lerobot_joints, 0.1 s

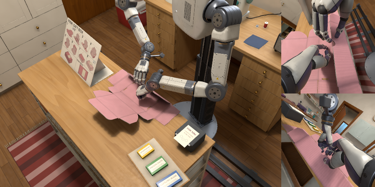R joints 42 46 -115 104 -71 -42 122, 358 -67 905, 36 37 -86, 59 62 52, 16, tips 17 33 123, 21 63 125, 4 64 125, -13 66 122, -28 68 109. L joints 13 22 -55 95 24 -56 -3, 387 18 858, -8 11 -99, -58 81 13, 0, tips 32 -78 95, 30 -115 119, 5 -40 64, -10 -38 59, -22 -37 55. Torso joints 921. Base. Camera 814 915 2092, -26 -59 -77, -88 48 -7
{"right_j1.pos": 41.7, "right_j2.pos": 45.6, "right_j3.pos": -115.5, "right_j4.pos": 104.4, "right_j5.pos": -71.1, "right_j6.pos": -41.8, "right_j7.pos": 122.2, "right_grip.pos": 17, "right_thumb_x.pos": 16.8, "right_thumb_y.pos": 33.0, "right_thumb_z.pos": 123.2, "right_index_x.pos": 21.2, "right_index_y.pos": 63.5, "right_index_z.pos": 124.9, "right_middle_x.pos": 4.4, "right_middle_y.pos": 64.4, "right_middle_z.pos": 124.9, "right_ring_x.pos": -12.6, "right_ring_y.pos": 65.7, "right_ring_z.pos": 121.7, "right_little_x.pos": -27.7, "right_little_y.pos": 67.8, "right_little_z.pos": 109.3, "left_j1.pos": 13.0, "left_j2.pos": 21.8, "left_j3.pos": -54.7, "left_j4.pos": 95.0, "left_j5.pos": 24.5, "left_j6.pos": -55.7, "left_j7.pos": -2.6, "left_grip.pos": 0, "left_thumb_x.pos": 32.3, "left_thumb_y.pos": -77.9, "left_thumb_z.pos": 94.9, "left_index_x.pos": 29.9, "left_index_y.pos": -114.5, "left_index_z.pos": 119.4, "left_middle_x.pos": 5.5, "left_middle_y.pos": -40.4, "left_middle_z.pos": 63.7, "left_ring_x.pos": -10.0, "left_ring_y.pos": -37.7, "left_ring_z.pos": 58.8, "left_little_x.pos": -22.1, "left_little_y.pos": -37.4, "left_little_z.pos": 54.8, "t1.pos": 920.7, "forward.pos": 0.0, "left.pos": 0.0, "turn_left.pos": 0.0}

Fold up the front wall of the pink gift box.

{"right_j1.pos": 41.9, "right_j2.pos": 49.2, "right_j3.pos": -117.1, "right_j4.pos": 109.5, "right_j5.pos": -78.3, "right_j6.pos": -45.1, "right_j7.pos": 125.1, "right_grip.pos": 30, "right_thumb_x.pos": 14.8, "right_thumb_y.pos": 24.0, "right_thumb_z.pos": 124.2, "right_index_x.pos": 21.1, "right_index_y.pos": 67.7, "right_index_z.pos": 125.1, "right_middle_x.pos": 4.4, "right_middle_y.pos": 68.1, "right_middle_z.pos": 124.8, "right_ring_x.pos": -12.6, "right_ring_y.pos": 68.1, "right_ring_z.pos": 121.7, "right_little_x.pos": -27.5, "right_little_y.pos": 70.1, "right_little_z.pos": 109.3, "left_j1.pos": 13.5, "left_j2.pos": 21.4, "left_j3.pos": -55.4, "left_j4.pos": 93.7, "left_j5.pos": 24.3, "left_j6.pos": -58.1, "left_j7.pos": -2.7, "left_grip.pos": 0, "left_thumb_x.pos": 32.3, "left_thumb_y.pos": -78.0, "left_thumb_z.pos": 94.8, "left_index_x.pos": 27.9, "left_index_y.pos": -88.5, "left_index_z.pos": 126.4, "left_middle_x.pos": 5.5, "left_middle_y.pos": -40.4, "left_middle_z.pos": 63.6, "left_ring_x.pos": -10.0, "left_ring_y.pos": -37.8, "left_ring_z.pos": 58.6, "left_little_x.pos": -22.1, "left_little_y.pos": -36.8, "left_little_z.pos": 55.4, "t1.pos": 918.7, "forward.pos": 0.1, "left.pos": -0.1, "turn_left.pos": 0.0}
